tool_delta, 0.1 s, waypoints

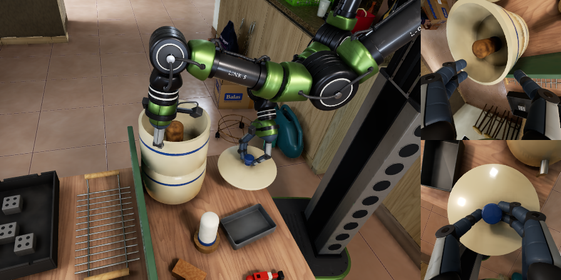R 202 693 693, -28 92 -29, -71 0 70, 25, tips 0 -21 144, 12 20 146, -12 22 146. L -66 476 573, -2 85 52, -14 51 -85, 83, tips 0 50 146, 12 -50 147, -12 -50 147. Base. Camera 806, 7 67 74, 100 -10 0

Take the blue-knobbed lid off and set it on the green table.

R481501543500500500486t500528486i500478491m500474490 L502472512493526553501t500500500i500500500m500500500 B500500500
